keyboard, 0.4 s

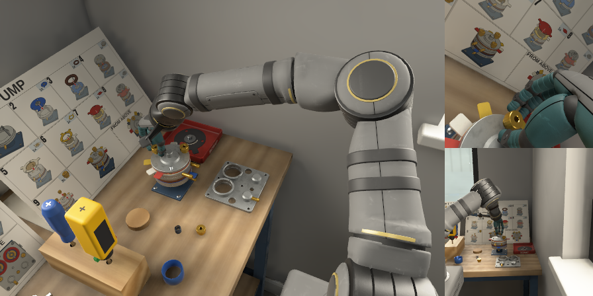R -167 533 559, 2 100 0, -67 2 74, 21, tips 12 22 104, 20 55 105, 4 56 106. Base. Camera 638, -2 69 72, 100 3 0

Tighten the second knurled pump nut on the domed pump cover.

> q46 middle 1 1 -1
